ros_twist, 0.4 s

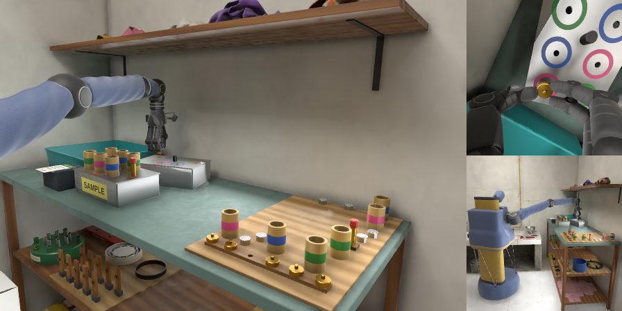R 859 -950 112, 2 -2 -100, -78 62 -3, 18, tips 0 -22 159, 15 19 160, -15 19 160. Base. Camera -522 -526 372, 85 -49 -19, -50 -87 2

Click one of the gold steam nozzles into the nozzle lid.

twist: {linear: {x: -0.006, y: 0.006, z: -0.006}, angular: {x: 0.00, y: 0.00, z: 0.00}}
gripper: {position: 0.003}
thumb: {thumb_x: 0.000, thumb_y: 0.010, thumb_z: -0.008}
index: {index_x: 0.000, index_y: -0.008, index_z: -0.006}
middle: {middle_x: 0.000, middle_y: -0.008, middle_z: -0.005}
cmd_vel: {linear: {x: 0.000, y: 0.000}, angular: {z: 0.000}}
